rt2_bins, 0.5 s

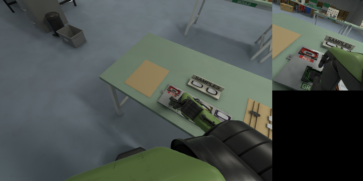R 349 -345 30, 22 14 -97, 55 -84 0, 17, tips 17 24 107, 17 69 108, 7 43 74, -10 40 66. Base. Camera 117 -21 660, 52 -16 -84, -29 -96 0

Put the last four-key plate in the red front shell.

0 128 128 137 128 128 128 211 128 128 128 128 128 128 128 128 128 128 128 128 128 128 128
